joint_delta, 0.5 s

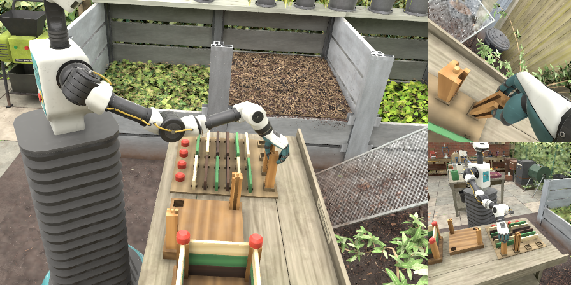R joints 53 13 47 -5 -66 22, 671 -411 165, 0 0 -100, 87 -50 0, 22, tips 15 27 124, 21 64 126, 4 63 126, -13 56 121, -28 58 109. Torso joints 457. Base. Camera -214 -1418 1045, 43 73 -53, 87 -48 5

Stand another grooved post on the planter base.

R478572653600377420485t502520494i499487495m501492497r500500500l500500500 B500500500
